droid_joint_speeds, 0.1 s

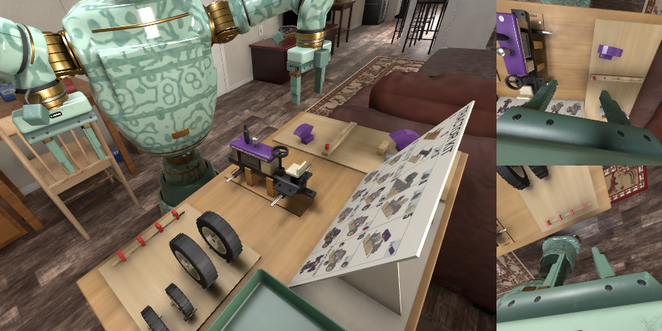R joints 117 60 -97 128 -114 111 22, 385 -245 231, 1 1 -100, 17 -99 -1, 47. L joints 128 62 -114 116 136 -105 94, 433 296 228, 0 1 -100, -17 98 1, 81. Torso joints 295. Base. Camera 913 -141 498, -71 35 -61, 51 86 -9

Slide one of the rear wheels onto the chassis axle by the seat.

[0.00, 0.11, -0.01, 0.03, 0.00, -0.01, -0.06, 0.57, 0.04, -0.06, 0.00, 0.04, 0.02, -0.01, 0.09, 0.26, 0.000, 0.062, 0.176, 0.24]
